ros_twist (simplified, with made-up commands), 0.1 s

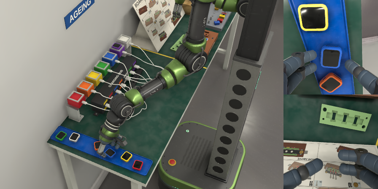R 337 -290 157, 8 1 -100, -15 99 0, 22, tips 0 -20 130, 12 19 131, -12 19 131. L 289 586 36, 7 -2 -100, 27 96 0, 46, tips 0 32 146, 12 -31 147, -12 -30 147. Base. Camera -214 1330 1292, 30 -63 -72, -90 -43 0

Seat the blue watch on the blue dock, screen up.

right_twist: {linear: {x: 0.000, y: 0.000, z: 0.000}, angular: {x: 0.00, y: 0.00, z: 0.00}}
right_gripper: {position: 0.022}
right_thumb: {thumb_x: 0.000, thumb_y: 0.000, thumb_z: 0.000}
right_index: {index_x: 0.000, index_y: 0.000, index_z: 0.000}
right_middle: {middle_x: 0.000, middle_y: 0.000, middle_z: 0.000}
left_twist: {linear: {x: 0.001, y: -0.003, z: -0.022}, angular: {x: 0.00, y: 0.00, z: 0.00}}
left_gripper: {position: 0.047}
left_thumb: {thumb_x: 0.000, thumb_y: 0.000, thumb_z: 0.000}
left_index: {index_x: 0.000, index_y: 0.000, index_z: 0.000}
left_middle: {middle_x: 0.000, middle_y: 0.000, middle_z: 0.000}
cmd_vel: {linear: {x: 0.000, y: 0.000}, angular: {z: 0.00}}
